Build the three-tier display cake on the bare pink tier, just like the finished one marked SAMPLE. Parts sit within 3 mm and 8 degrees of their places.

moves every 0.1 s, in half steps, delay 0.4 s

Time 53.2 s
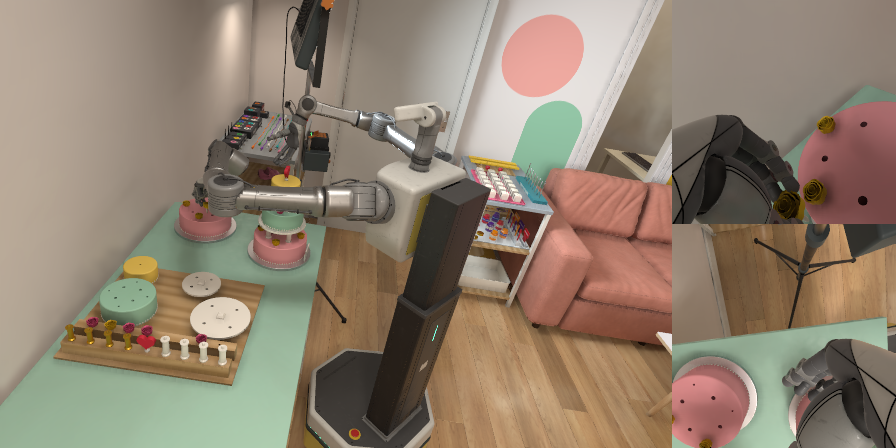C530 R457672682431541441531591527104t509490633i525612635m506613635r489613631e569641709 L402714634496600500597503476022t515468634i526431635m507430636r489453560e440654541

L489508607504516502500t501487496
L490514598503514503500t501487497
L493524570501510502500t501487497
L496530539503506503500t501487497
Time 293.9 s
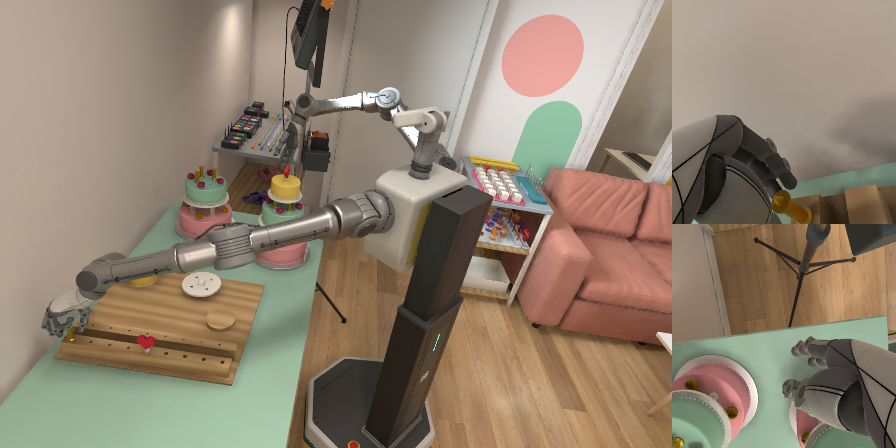C530 R456672681431541441531591527045t526588616i535645615m506655621r477646616e569611691 L350736473496600498594504535028t515471634i525427635m507428635r489457571e456655474

Lt501496500i500504500m500505500
Lt501496500i500504500m500505500
Lt501496500i500504500m500505500
Lt501496500i500504500m500505500
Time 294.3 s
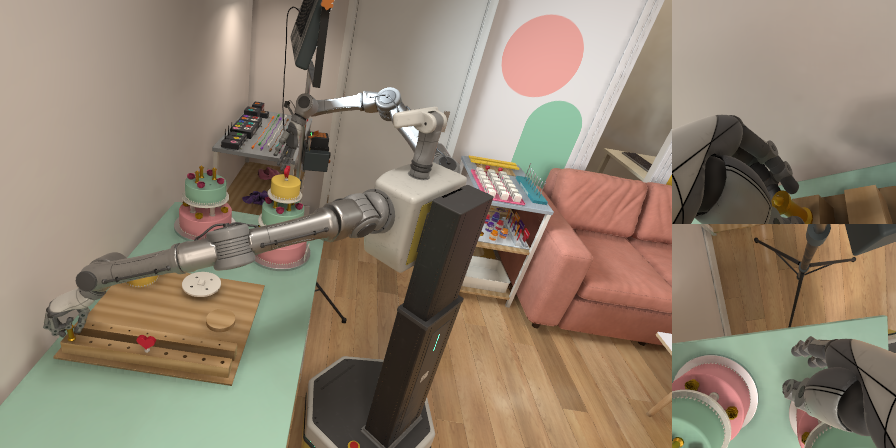C530 R456672681431541441531591527045t526588616i535645615m506655621r477646616e569611691 L350736473496600498594504535016t516465634i525432635m507434635r489457571e456655474

Lt500501500i500504500m500500499
Li500504500m500499499
Li500505500
Lt500497500i500500499m500501500
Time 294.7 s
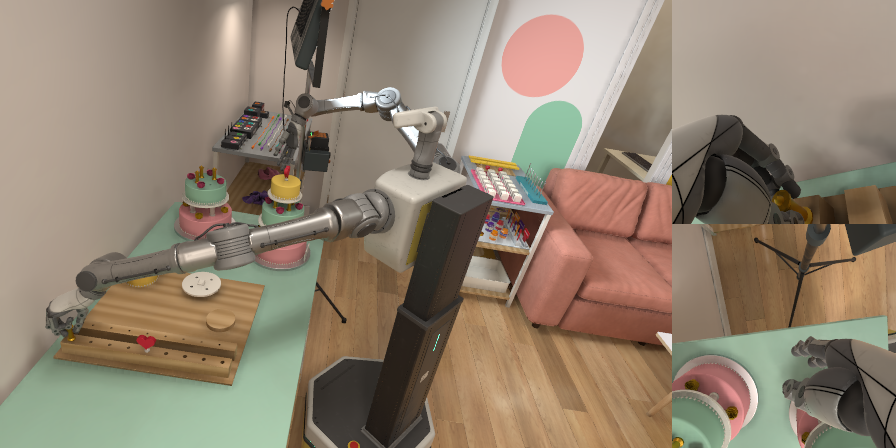C530 R456672681431541441531591527045t526588616i535645615m506655621r477646616e569611691 L350736473496600498594504535009t516462635i525437635m507438636r489457571e456655474

Lt501492498i499501499m500503499r500500499
Lt501490497i499501499m499504499r500500497
L504492499t501493498i499503499
L504474499t500493498i499505498r500500497
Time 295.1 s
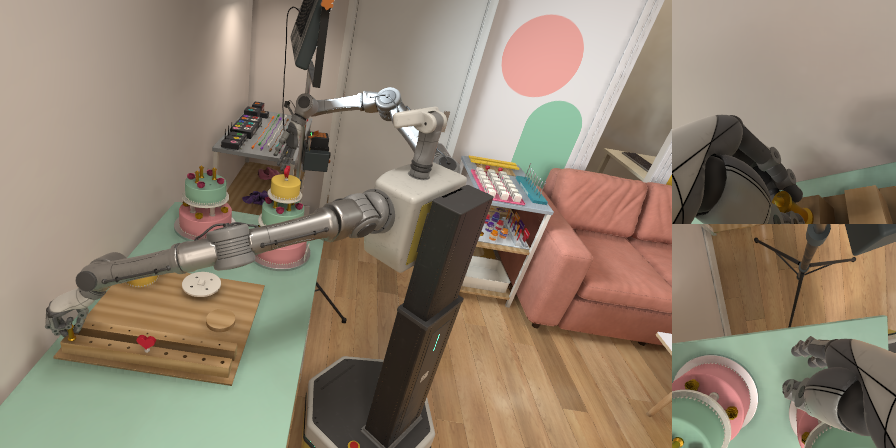C530 R456672681431541441531591527045t526588616i535645615m506655621r477646616e569611691 L350736473496600498594504535009t516464635i526440636m507438635r489457571e456655474

L504454502t500493498m500504498r500500497
L504436505t500492497r500500497
L506428511t500491497r500500497
L515426534500506500500t500491498i499505499r500499497
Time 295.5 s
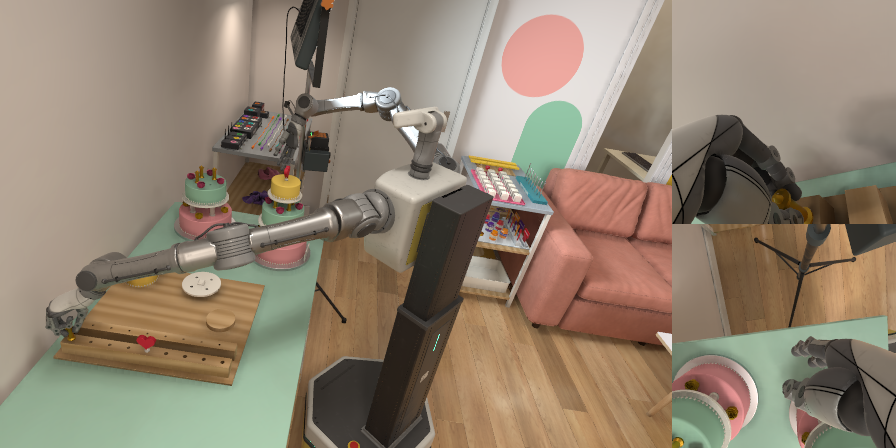C530 R456672681431541441531591527045t526588616i535645615m506655621r477646616e569611691 L350735473496600498594504535006t517461634i525439635m506439635r489457568e457653474

L524432565502512499500t500491498r500499497
L531444589500518500500t500490497i499506498m500504498r500499497
L533458602500520500500t500489496m500505498r500499498
L534466606502520499500t500488496i499507498
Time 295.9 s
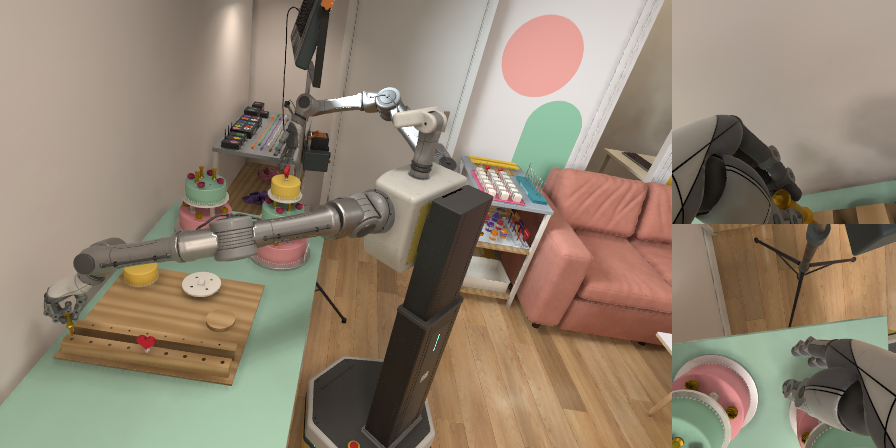C530 R456672681431541441531591527045t526588616i535645615m506655621r477646616e569611691 L350722476496600498594505534006t517461634i525439635m506439635r489456564e459644472

L534468606502520499500t500488496r500498499
L536470605502520499500t500489497
L534468606502520499500t500489496
L536468608502520499500t500489496i498506497
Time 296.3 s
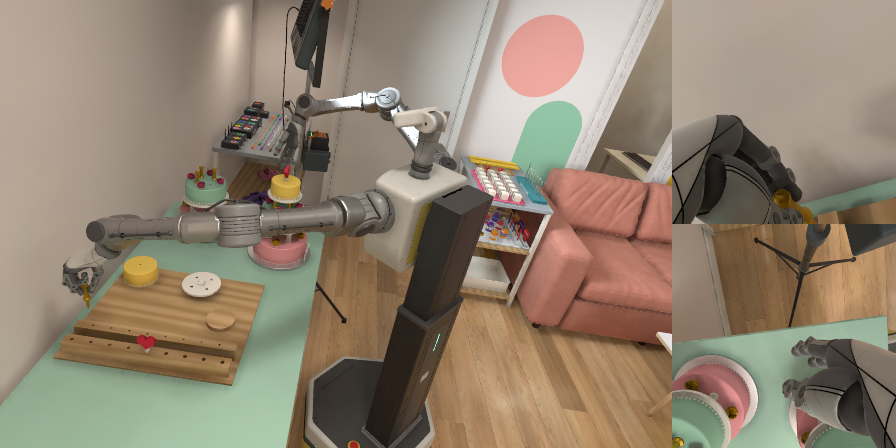C530 R456672682431541441531591527045t526588616i535645615m506655621r477646616e569611691 L356713496495600499598505521005t517461634i526439635m507439635r489455561e461635471

L536468605500520500500t500488496
L536468605500520500500t500488496
L536468605500520500500t500489497
L534468606502520499500t499489497
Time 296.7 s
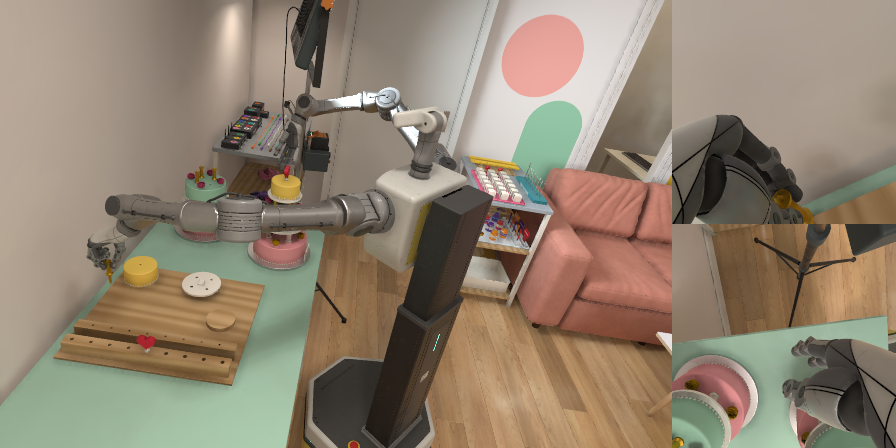C530 R456672681431541441531591527045t526588616i535645615m506655621r477646616e569611691 L363707517495600500600505507005t517461634i526440635m507439635r489453560e461633472

L534470606500520497500t499489497e472516535
L534468606502520499500t499488496
L536468605500520500500t499488496
L536468605500520500500t499489496
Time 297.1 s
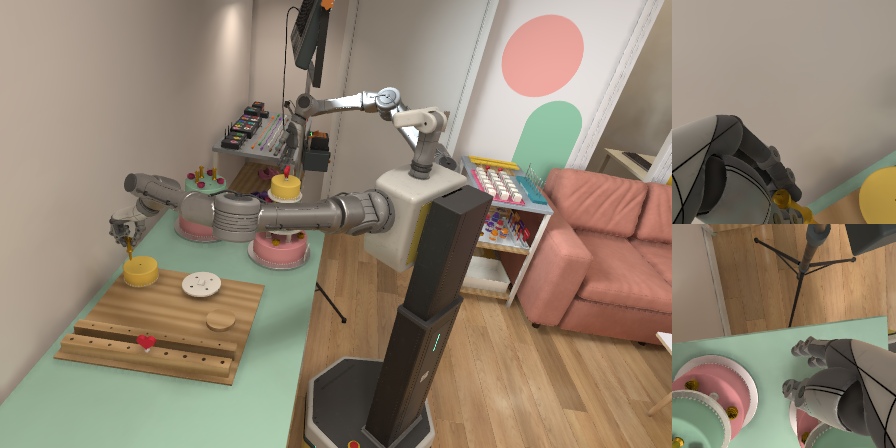C530 R456672681431541441531591527045t526588616i535645615m506655621r477646616e569611691 L369701539495600500600505493005t517461634i525439635m507439635r489453560e458634475

L536468605500520500500t499489496
L536468605500520500500t499489496
L535468603500520500500t499489497
L534468606502520499500t499489497
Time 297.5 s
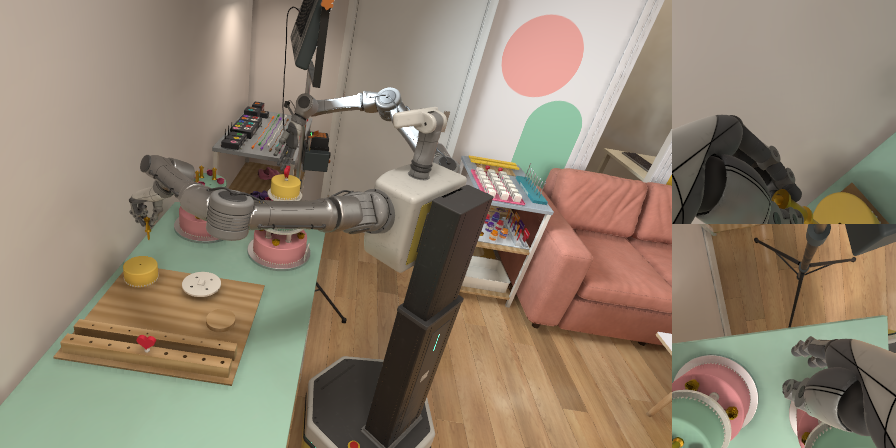C530 R456672681431541441531591527045t526588616i535645615m506655621r477646616e569611691 L376695561496600501598504479005t517461634i525439635m507439635r489453560e452637482

L534468606502520499500t499489497
L536468605501520502500t499489496
L536468605501520502500t499489496
L536470605500520500500t498489496
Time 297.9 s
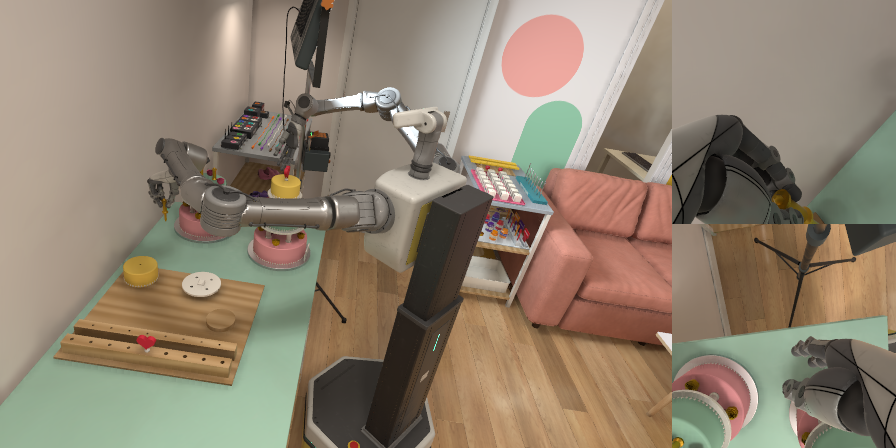C530 R456672681431541441531591527045t526588616i535645615m506655621r477646616e569611691 L382689583496600501594504465005t517461634i525439635m507439635r489453560e446641494

L535470603500520500500t498489496
L535470603501520502500t498489497
L536470605501520502500t498489497
L537474606501520502500t498489497
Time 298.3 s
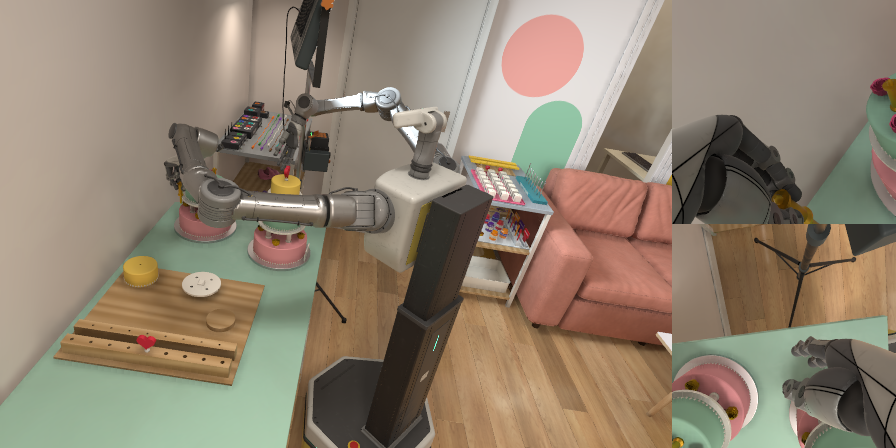C530 R456672681431541441531591527045t526588616i535645615m506655621r477646616e569611691 L389683604497600502588504452005t517461634i525439635m507439635r489453560e441643509

L537482606501520502500t498489496
L535498603501518502500t498489496
L533512594500518500500t498489496i499506498
L524526568500512500500t498489496
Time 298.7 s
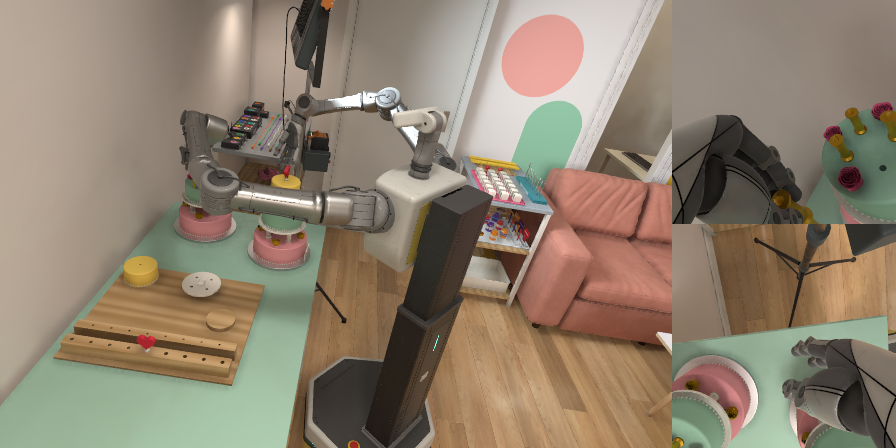C530 R456672681431541441531591527045t526588616i535645615m506655621r477646616e569611691 L395677626497600502580504440005t517461634i525439635m507440635r489453560e438643526

L515530537503508500500t498489496
L507522512t497489497
Lt497489497
Lt497489497
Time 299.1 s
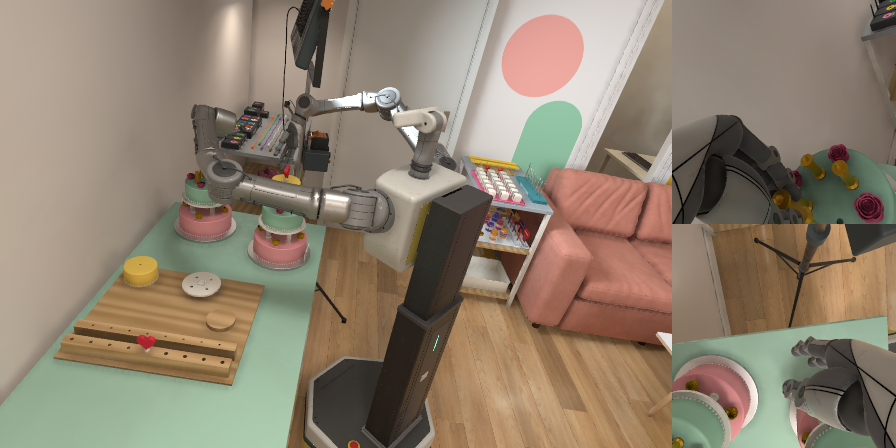C530 R456672682431541441531591527045t526588616i535645615m506655621r477646616e569611691 L401679645497600502572503431005t517461634i525439635m507439635r489453560e439645542

Lt497489496
L503498500t497489496
L503506497t497489496
L503516495t497489497
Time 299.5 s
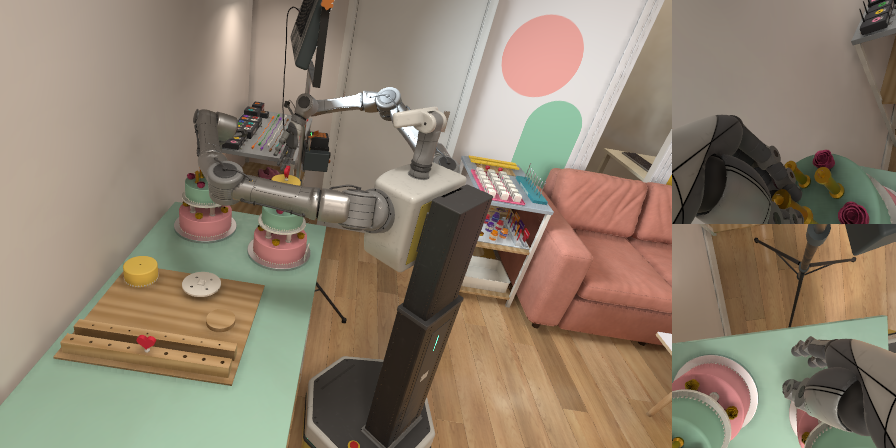C530 R456672681431541441531591527045t526588616i535645615m506655621r477646616e569611691 L402682647497600504571505430005t517461634i526439635m507439635r489453560e439647543

L503524495t497489497
L505528496t497489497
L504530499498500501500t497489496
L504530502t497489496
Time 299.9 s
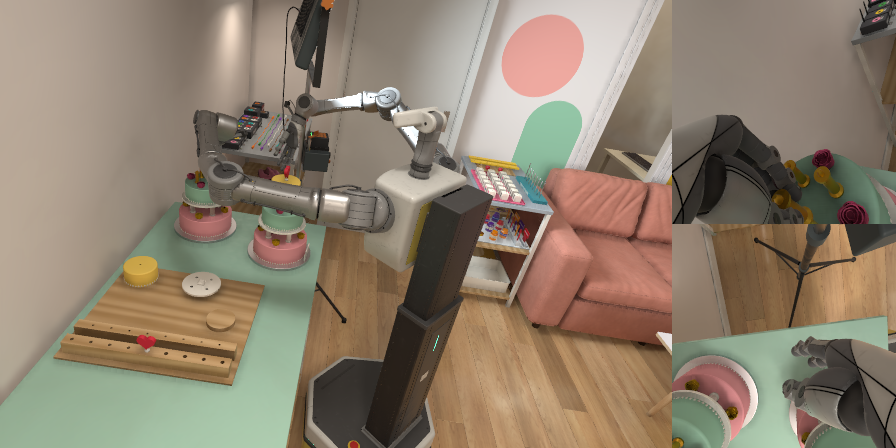C530 R456672682431541441531591527045t526588616i535645615m506655621r477646616e569611691 L402684647497600504571505430005t517461634i526439635m507439635r489453560e439648542

L504530502t497489496
L504526499t497492497i499505498m500504498
L503516497t499497499i500502499m500501499
Lt500500501i500499500m500499500
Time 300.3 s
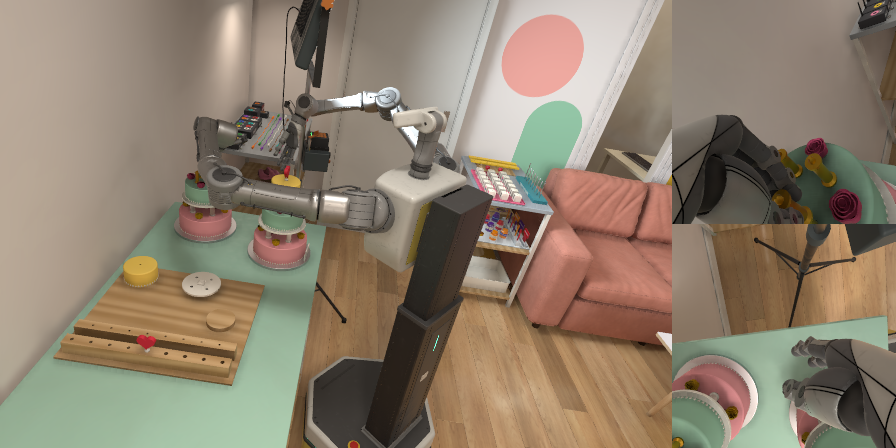C530 R456672681431541441531591527045t526588616i535645615m506655621r477646616e569611691 L402691647497600503571505430005t517461634i526439635m507439635r489453560e439651542

Lt500501500
Li500499500m500499500
Lt500501499i500499500m500499500
Lt500503500i500497500m500497500
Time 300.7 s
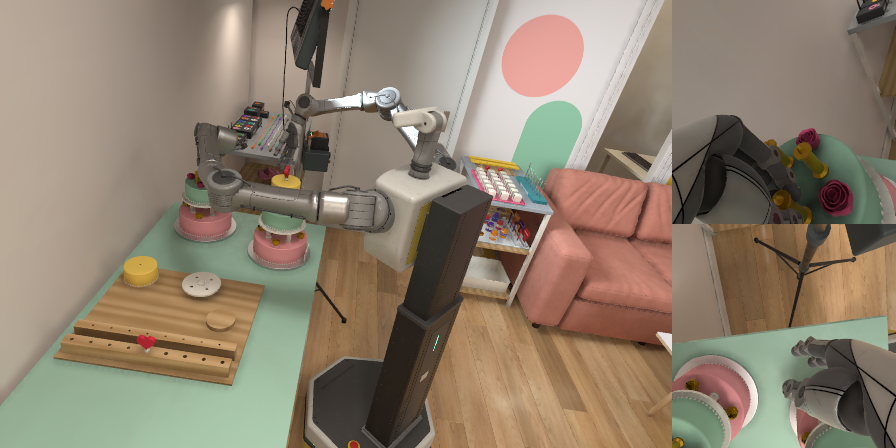C530 R456672681431541441531591527045t526588616i535645615m506655621r477646616e569611691 L402695646497600503571505430007t516462634i526439635m507439635r489453560e439653541

Lt499506500i500492500m500492500r500501503
Lt499508500i500490500m500490500r500501506
Lr500501506
Lr500501506
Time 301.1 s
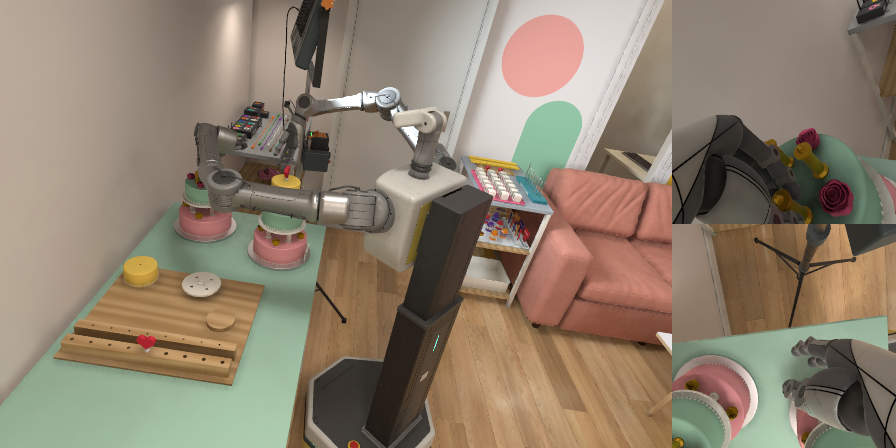C530 R456672682431541441531591527045t526588616i535645615m506655621r477646616e569611691 L402695646497600503571504430011t516464634i526437635m507437635r489453560e439653541

Lr500502505
L503494500
L503482500r500501502
L503468500
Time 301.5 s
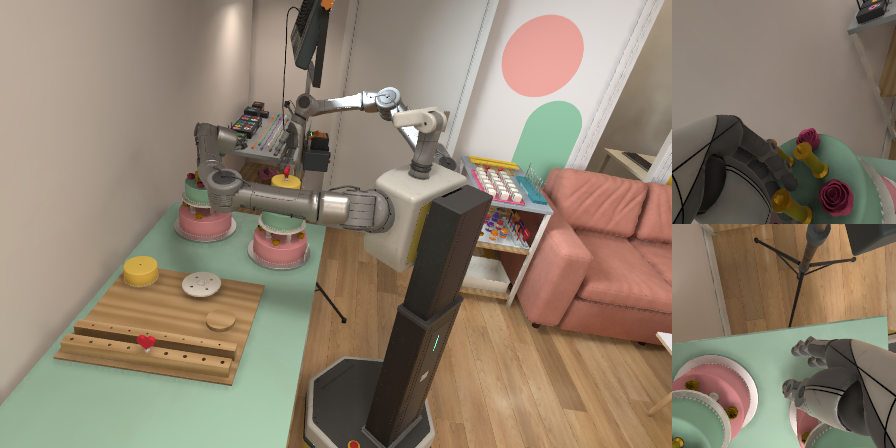C530 R456672681431541441531591527045t526588616i535645615m506655621r477646616e569611691 L402695646497600503571505430028t515471634i526427635m507427635r489455567e439653541

L504454499
L504448499
L504452499
L503464500
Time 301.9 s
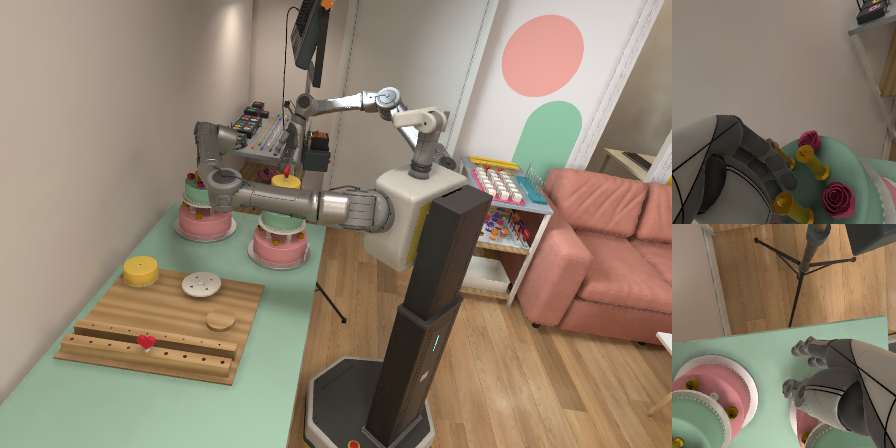C530 R456672682431541441531591527045t526588616i535645615m506655621r477646616e569611691 L402692647497600503571505430028t515472634i526427635m507427635r489457571e439651541

L503480500
hold
hold
hold
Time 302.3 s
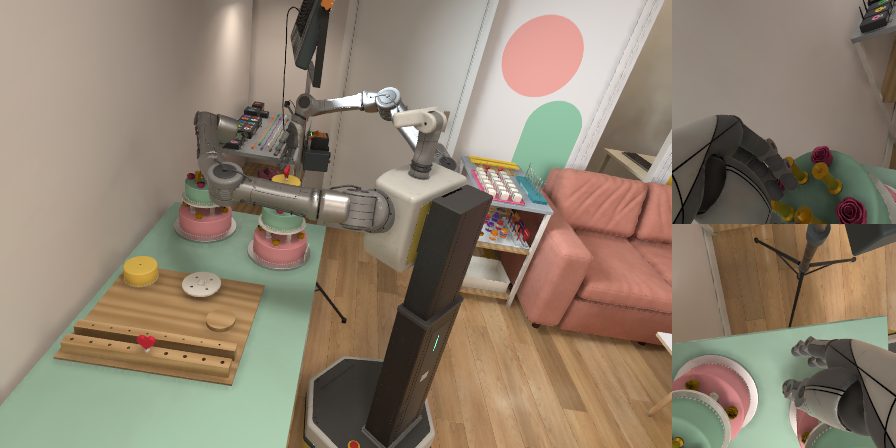C530 R456672681431541441531591527045t526588616i535645615m506655621r477646616e569611691 L402683646497600503571505430028t515472634i526427635m507427635r489457571e439647542

hold
hold
L504498499
hold
L503498497
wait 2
Li500499500
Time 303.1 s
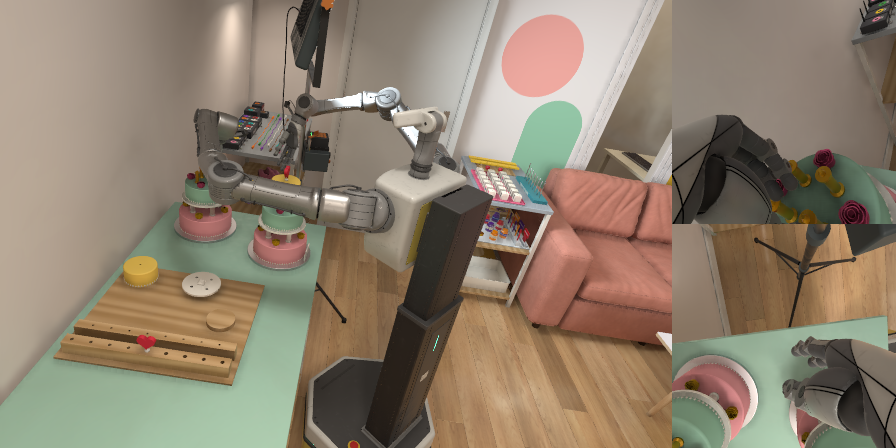C530 R456672682431541441531591527045t526588616i535645615m506655621r477646616e569611691 L402682647497600503571505430028t515472634i526427635m507427635r489457571e439646542

Lt499508502i500488501m500495501r500500502
Lt495530501i501465496m500482500r499497517
Lt492552491i500445485m500451491r497471544
Lt493554482i498450481m500440480r497426544
Lt496538480i498465480m500457481r500413521
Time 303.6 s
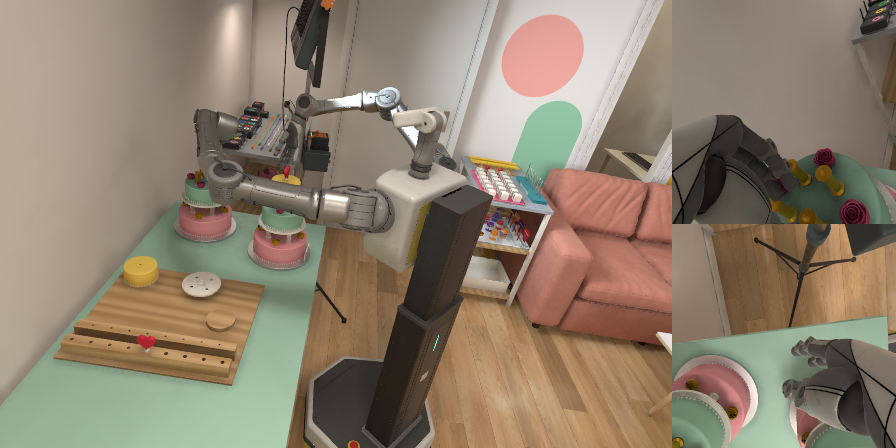C530 R456672682431541441531591527045t526588616i535645615m506655621r477646616e569611691 L402682646497600503571505430032t515473635i526424635m507426635r489457571e439646542

Lt498518487r502429492
Lm500491493
Lt500504496
L505498496t500498501i500502502m500501502r500501502
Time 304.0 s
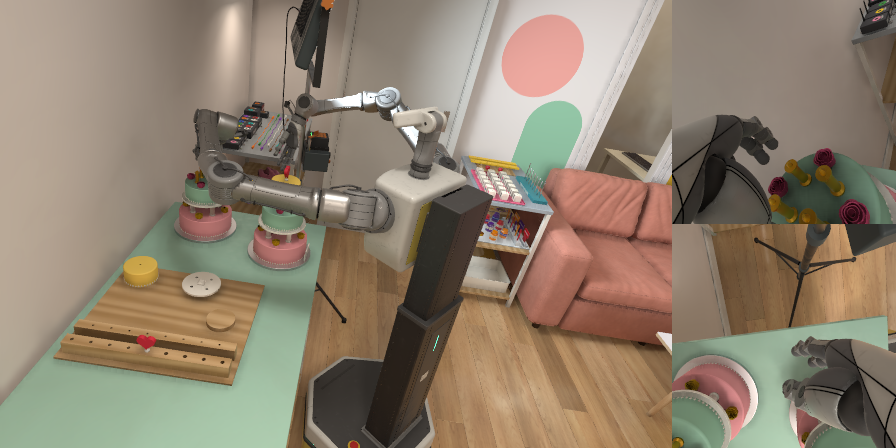C530 R456672682431541441531591527045t526588616i535645615m506655621r477646616e569611691 L402682646497600503571505430104t506529624i525364618m507366620r486391622e439646542

L510498477t501494504i500506506m500507507r500507507
L512498452499498498500t501492508i500509508m500510509r500510509
L515500421t500495504i500510509m500505504r500505505
L520504401499496498500t500497503i500505504m500505504r500505504
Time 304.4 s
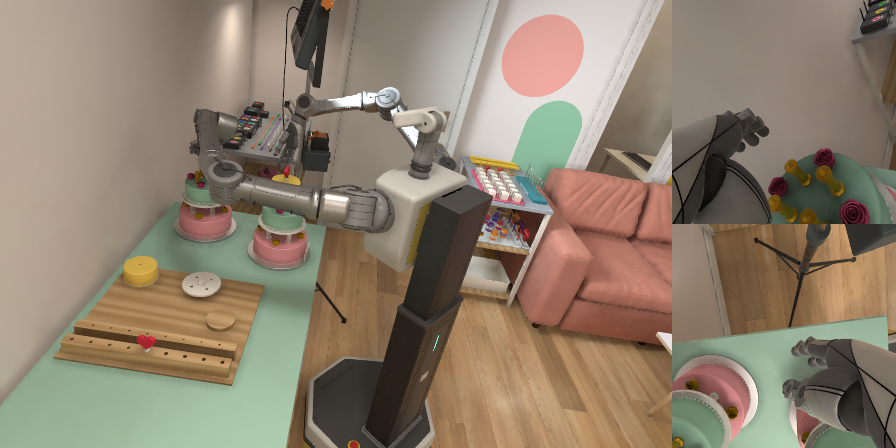C530 R456672682431541441531591527045t526588616i535645615m506655621r477646616e569611691 L402682646497600503571505430104t506539615i525358612m507359614r488358609e439646542

L523514391t500497503i500504504r500503503
L521526393499498498500t500497503i500500499m500501501
L521544398497498497500t500501500i500501501m500501501r500501501
L520556404497496497500t500499500
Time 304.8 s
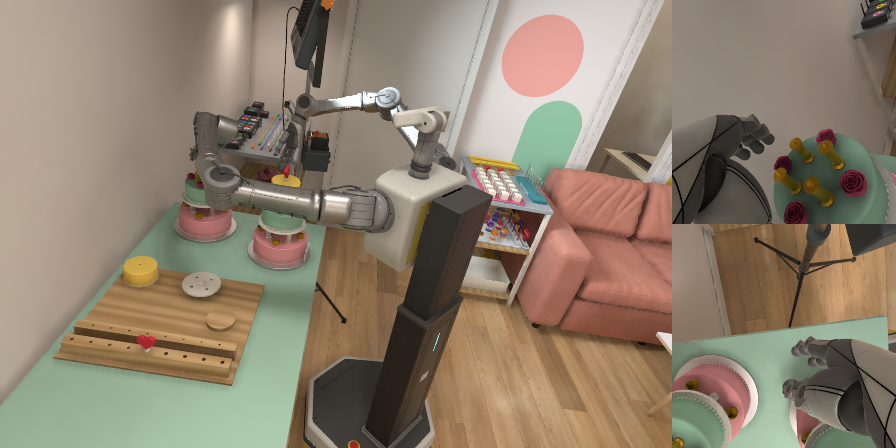C530 R456672682431541441531591527045t526588616i535645615m506655621r477646616e569611691 L405683632497600503572504431104t506531622i525368622m507368622r488367618e438646527

L519564410t499497501i500503502m500502501
L519568412499498498500t500501500i500501501m500501501
L519568412499498498500t499500500
L519568412497498497500t499497502i500502501m500501501
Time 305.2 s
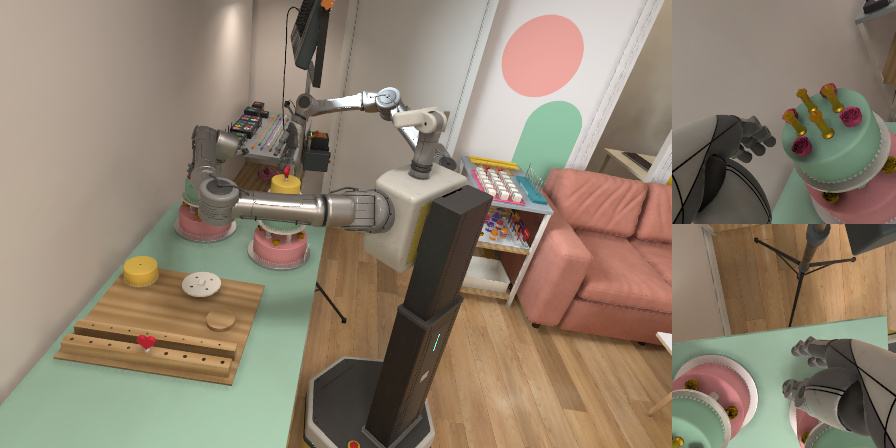C530 R456672681431541441531591527045t526588616i535645615m506655621r477646616e569611691 L409691611497600502574503433104t506530624i525369623m507370624r488369620e441646506

L519568412497498497500t500499500i501500500m500500499
L519570412499498498500m500499499
L519568412499498498500i500499500
L519568412499498498500
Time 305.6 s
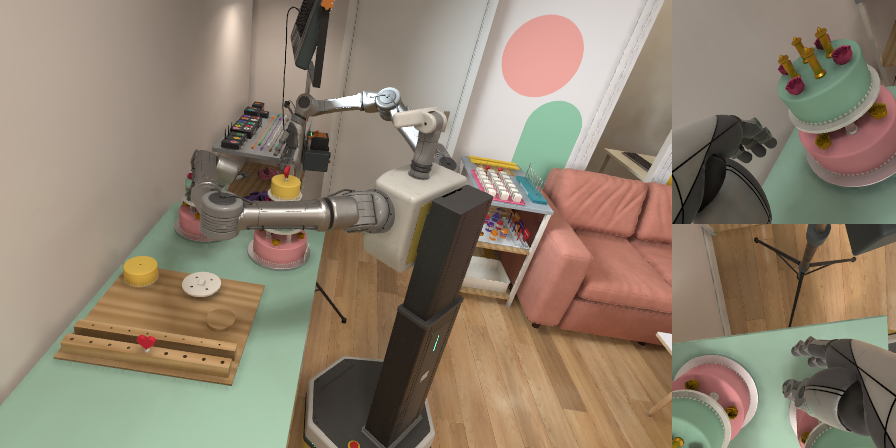C530 R456672681431541441531591527045t526588616i535645615m506655621r477646616e569611691 L412706593498600502575503434104t507528625i525371624m507371625r488369620e448645490

L518568414499496498500
L518570414
L519568418499498498500
L516564425499498498500
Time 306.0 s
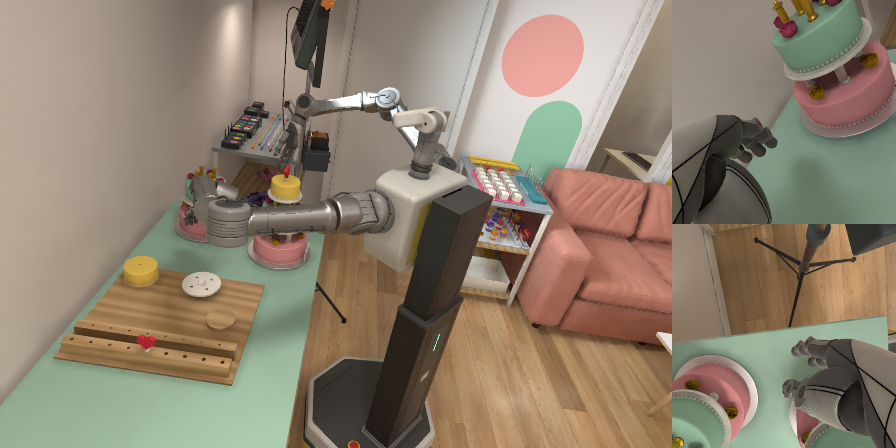C530 R456672681431541441531591527045t526588616i535645615m506655621r477646616e569611691 L415720575499600501576501435104t507526626i525371624m507370624r488369620e455641478

L513556443
L509544464
L506524485
hold
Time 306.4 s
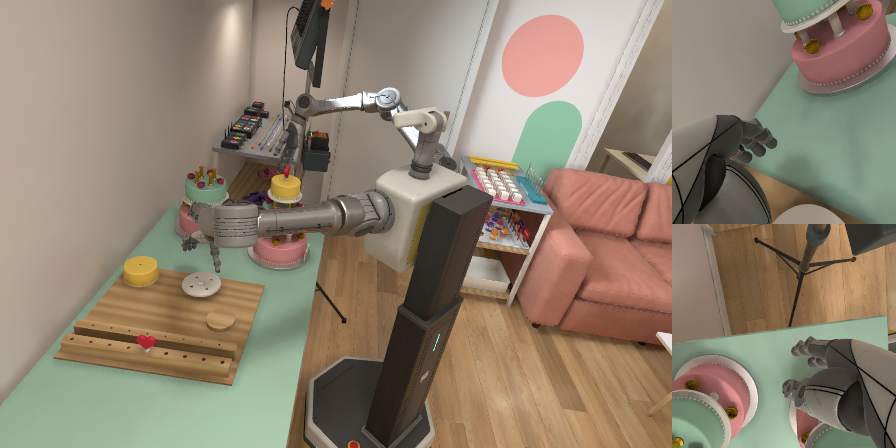C530 R456672681431541441531591527045t526588616i535645615m506655621r477646616e569611691 L419735558500600501577500436104t507526626i525371624m507370624r488369620e460638471

hold
hold
hold
hold
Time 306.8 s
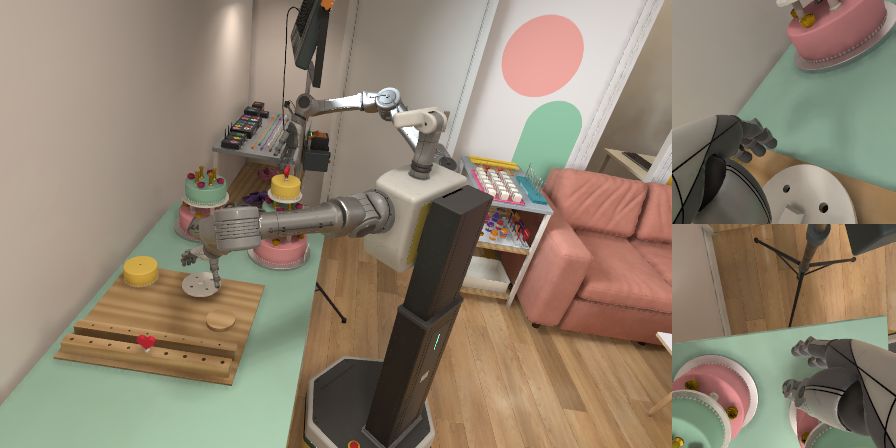C530 R456672682431541441531591527045t526588616i535645615m506655621r477646616e569612691 L419741554500600500577500436104t507526626i525371624m507370624r488369620e460639470

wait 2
L499510498
L497524497
L500532497
L502530499
L503528500
L504524502
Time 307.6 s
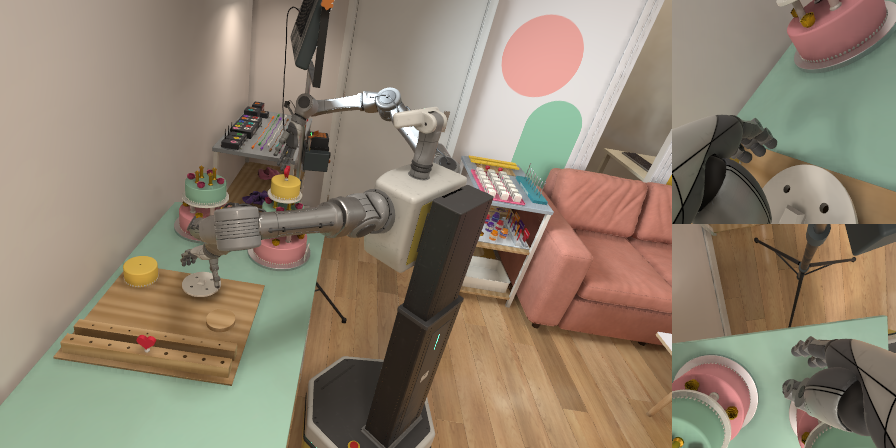C530 R456672681431541441531591527045t526588616i535645615m506655621r477646616e569611691 L419743553500600500577500436104t507526626i525371624m507370624r488369620e460640471

L506514501
hold
hold
L503498500t500498501i500502502m500501502r500502501
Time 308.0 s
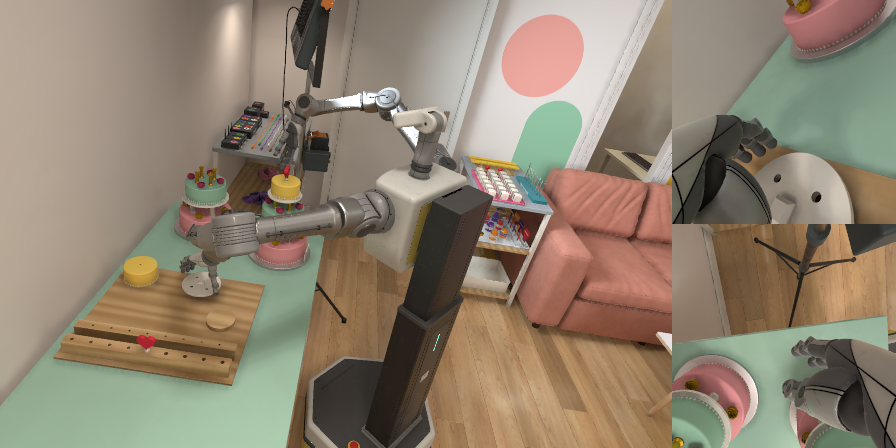C530 R456672681431541441531591527045t526588616i535645615m506655621r477646616e569611691 L419749553500600500577500436104t507526626i525371624m507370624r488369620e459645471

Lt501494502i500506504m500505504r500505504
Li500506504
Li500506504m500506504r500505504
Lt500497501i500505503m500505503r500506504
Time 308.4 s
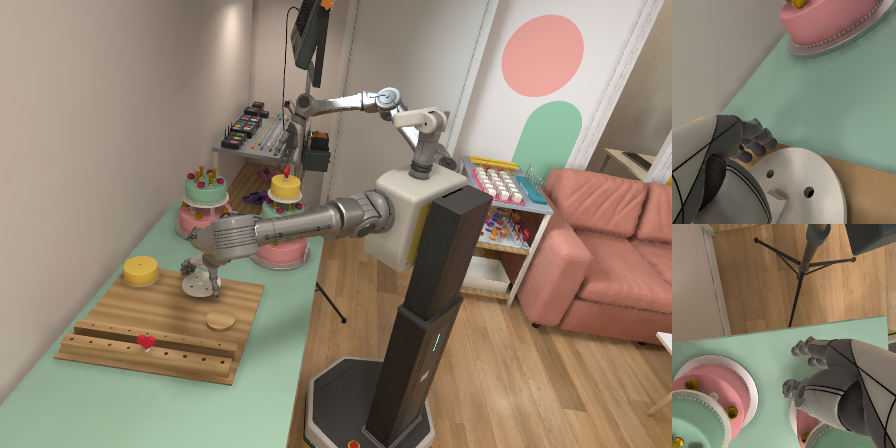C530 R456672681431541441531591527045t526588616i535645615m506655621r477646616e569611691 L419751553500600500577500436104t507526626i525371624m507370624r488370620e459646471

Lt500497501i500505503m500505503r500506504
Li500505503m500505503r500506503
Lt499500500i500501500m500501500r500505503
Lt499494502i500503501
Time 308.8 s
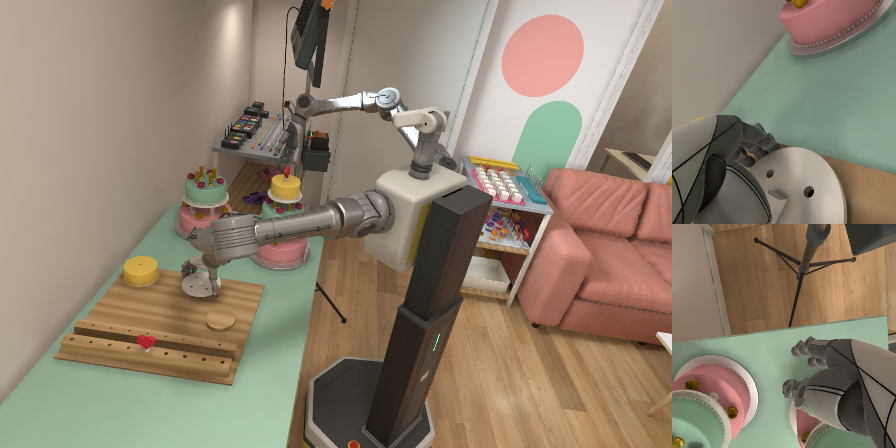C530 R456672681431541441531591527045t526588616i535645615m506655621r477646616e569611691 L419751553500600500577500436104t508520628i525378630m507377629r489376625e459646471

Lt500488504i500505501m500502499r500501500
Lt500487504i500506502m500503500r500503501
Lt500486503i499508503m500506502
Lt499487503r500503501
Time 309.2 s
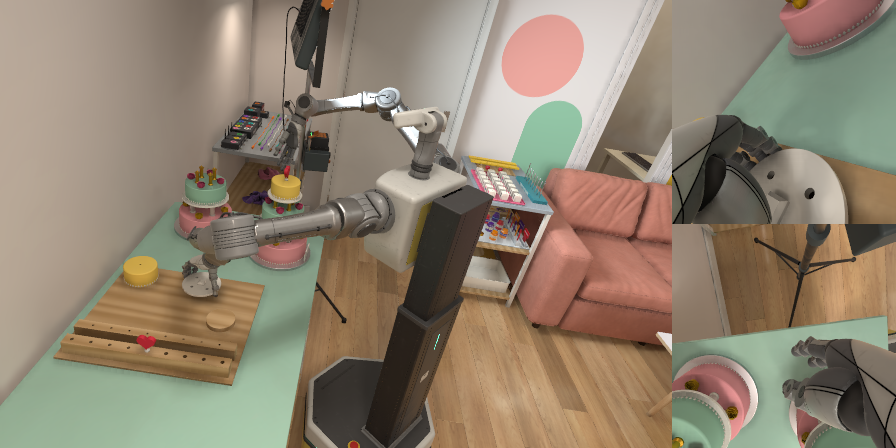C530 R456672681431541441531591527045t526588616i535645615m506655621r477646616e569611691 L419751553500600500577500436104t508520628i525381631m507379630r489382629e459646471

Lt499487503i499509503r500504501
L503496500t499488503m500507502
L503484500t499488503r501504501
L503466503t499488503
L500446516t499488503
L497434531t499488503m500506501
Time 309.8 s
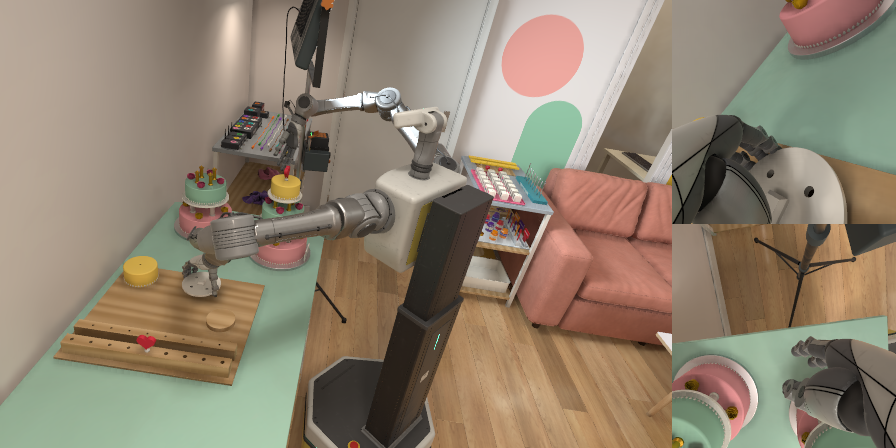C530 R456672681431541441531591527045t526588616i535645615m506655621r477646616e569612691 L419751553500600500577500436104t508517629i525381631m507379631r488381629e459646471

L493428552t499487503i499508503
L487428567t499487503
L486430575t499487503
L486432578t499488503
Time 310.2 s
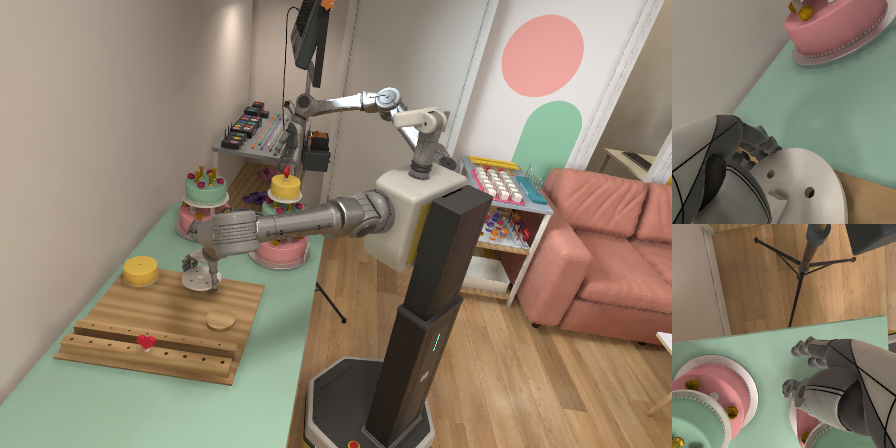C530 R456672681431541441531591527045t526588616i535645615m506655621r477646616e569611691 L418741556500600500577500436104t508518629i525381631m507379631r489381629e459641472

L488432577t499488503
L488430577t499488503
L486430575t499488503
L488430577t499488503
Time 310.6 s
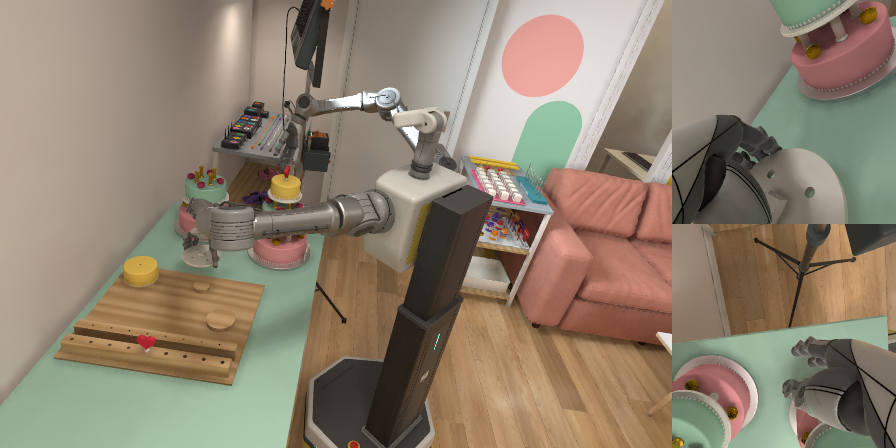C530 R456672682431541441531591527045t526588616i535645615m506655621r477646616e569611691 L415728571500600500577500436104t508517629i525381631m507379631r489381629e455643477

L488432577t499487503
L488432577t499487503
L486430578t499487503
L488432577t499488503
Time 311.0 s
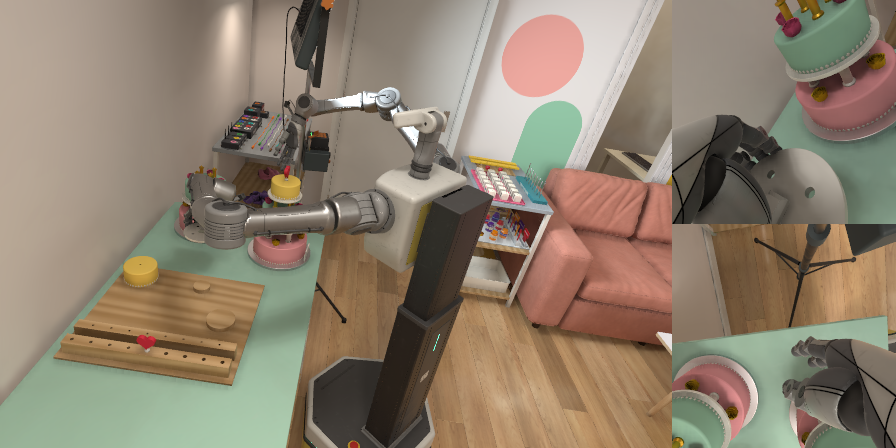C530 R456672681431541441531591527045t526588616i535645615m506655621r477646616e569611691 L412714587500600500577500436104t508518629i525381631m507379631r489381629e449646486

L488432577t499488503
L488432577t499488503
L486434578t499487503
L486440581t499487503
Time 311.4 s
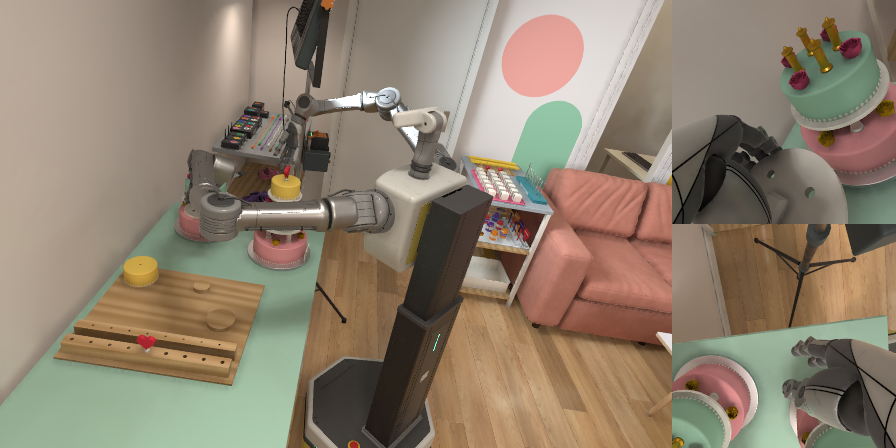C530 R456672681431541441531591527045t526588616i535645615m506655621r477646616e569611691 L408700603501600500577500436104t508518629i525381631m507379631r489381629e443648500

L486456588500498503500t499487503
L484474595t499488503
L483486599t499488503
L483494599t499488503
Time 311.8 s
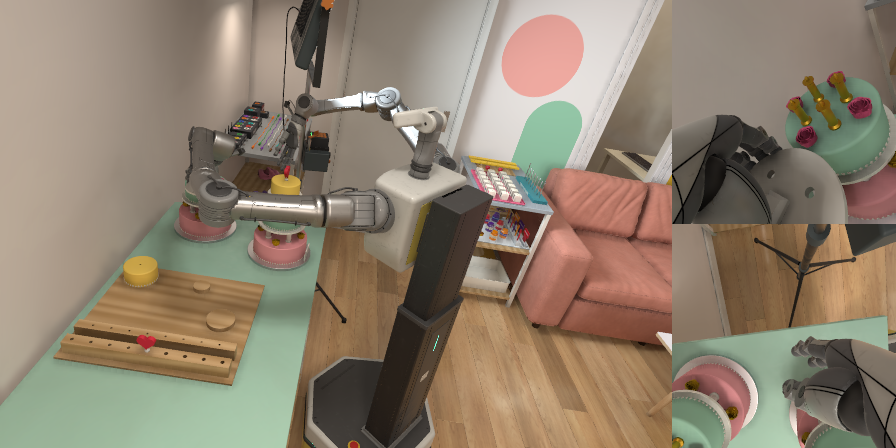C530 R456672681431541441531591527045t526588616i535645615m506655621r477646616e569611691 L404687619501600500577499436104t508518629i525381631m507379631r489381629e439647517

L483500596t498487503
L485504592t498487503
L488512571t498487503
L494520546t498487503
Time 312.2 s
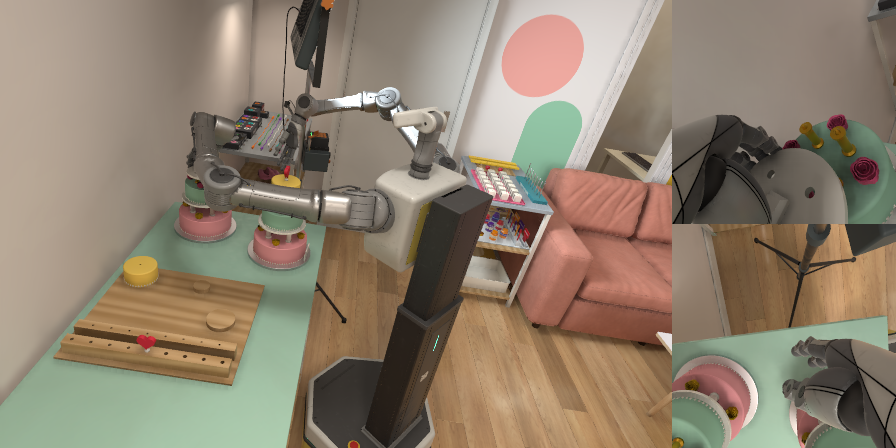C530 R456672682431541441531591527045t526588616i535645615m506655621r477646616e569611691 L400684639501600499578499437104t508518629i525381631m507379631r489381629e438647539

L498516520t498487503
Lt498487503
Lt498487503
Lt498487503
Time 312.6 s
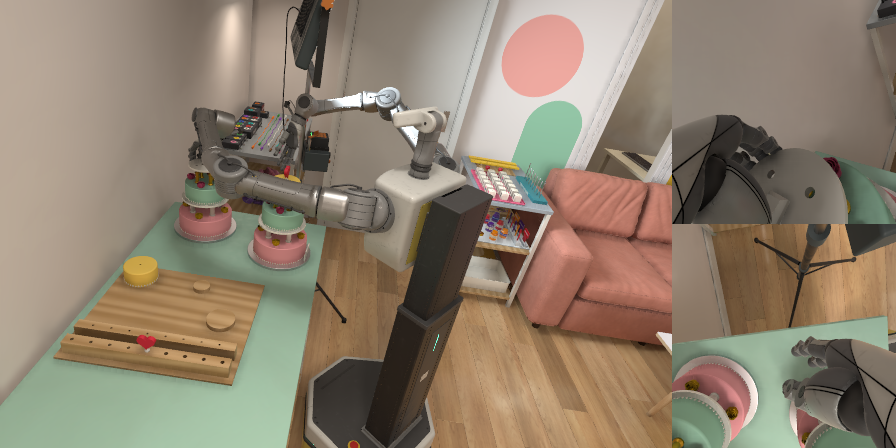C530 R456672682431541441531591527045t526588616i535645615m506655621r477646616e569611691 L397687654501600499578499437104t508518629i525381631m507379631r489381629e441648555

Lt498487503
Lt498487503
L502498499502500499500t498487503r501504501
L503500497503500497500t498487503
